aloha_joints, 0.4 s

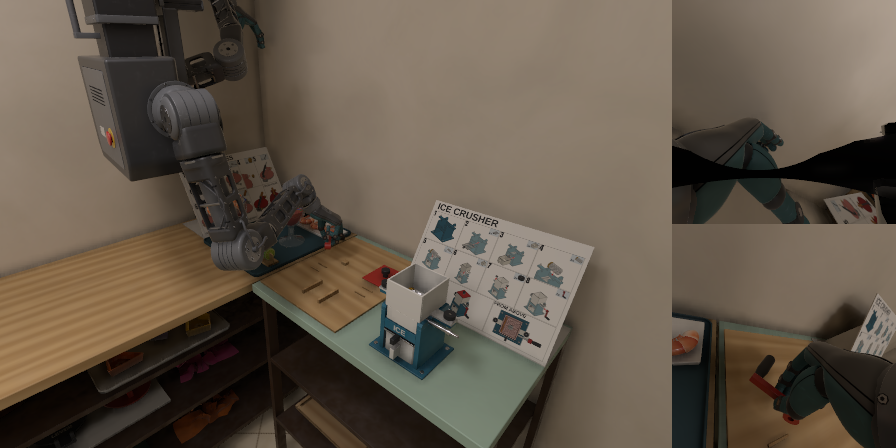R joints 3 15 -29 107 -19 -88 65, 470 -186 939, -2 0 -100, 81 -59 -1, 3, tips 16 38 124, 23 56 125, 8 55 125, -10 42 57. L joints 104 -20 53 87 -64 -115 -54, 532 393 1544, 0 0 -100, -100 0 0, 96, tips 15 12 123, 21 -106 124, 4 -106 125, -13 -107 122. Torso joints 616. Base. Camera -263 -1113 1551, 57 70 -42, 77 -63 0
[1.807, -0.343, 0.923, 1.519, -1.115, -2.012, -0.944, 1.00, 0.015, 0.012, 0.123, 0.021, -0.106, 0.124, 0.004, -0.106, 0.125, -0.013, -0.107, 0.122, 0.045, 0.260, -0.509, 1.870, -0.335, -1.535, 1.141, 0.03, 0.016, 0.038, 0.124, 0.023, 0.056, 0.125, 0.008, 0.055, 0.125, -0.010, 0.042, 0.057, 0.616, 0.000, 0.000, 0.000]

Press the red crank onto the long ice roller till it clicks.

[1.807, -0.344, 0.923, 1.519, -1.115, -2.012, -0.944, 1.00, 0.015, 0.012, 0.123, 0.021, -0.106, 0.124, 0.004, -0.106, 0.125, -0.013, -0.107, 0.122, -0.081, 0.364, -0.292, 2.140, -0.203, -1.551, 1.123, 0.00, 0.018, 0.066, 0.112, 0.021, 0.044, 0.120, 0.005, 0.041, 0.118, -0.010, 0.042, 0.057, 0.616, 0.000, 0.000, 0.000]
